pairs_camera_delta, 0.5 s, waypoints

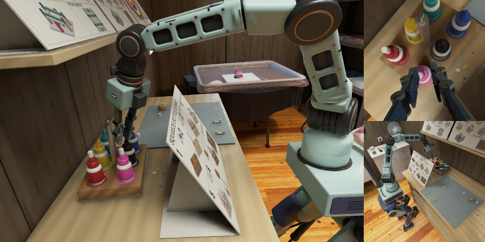R -171 40 707, -24 77 59, 59 -37 72, 23. Base. Camera 1342, -7 -91 -40

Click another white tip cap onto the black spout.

position x=+27 y=-56 z=+179 rotation rx=+1.0 ry=+12.9 rz=+5.3 grip=+7 | base forward=+0 left=+0 turn_left=+0.0
